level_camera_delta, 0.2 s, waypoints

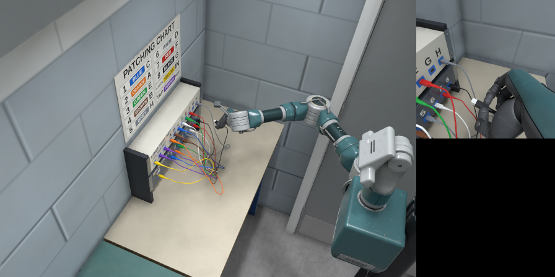R 86 1126 1166, -49 84 21, 40 0 92, 0, tips 20 36 106, 18 56 108, 7 45 63, -10 43 55, -22 42 50. Base. Camera 1345, 3 72 69, 100 -4 0

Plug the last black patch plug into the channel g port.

R490495528500500500500t499506496i501494497m500500501r500500500l501500501
